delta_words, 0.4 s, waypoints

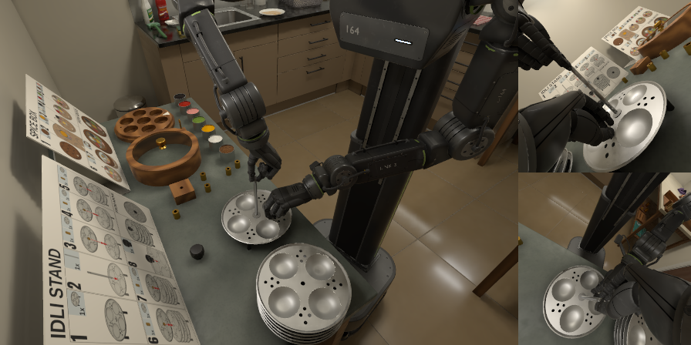R -19 464 502, -36 92 -11, 88 38 28, 0, tips 11 31 105, 14 48 105, 5 37 55, -8 34 50, -18 34 45. L 21 587 494, -42 90 -11, 87 43 23, 1, tips 13 -33 104, 20 -46 105, 5 -47 106, -8 -34 56, -18 -33 50. Base. Camera 632, -2 67 75, 100 2 0

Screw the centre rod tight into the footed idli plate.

R left 1 cw 63t503508498i501494498m500500500r500500500l500500500 L right 1 down 6 tipright 1 open 18t497519503i500500500m500500500r500501500l500501500 B501501500
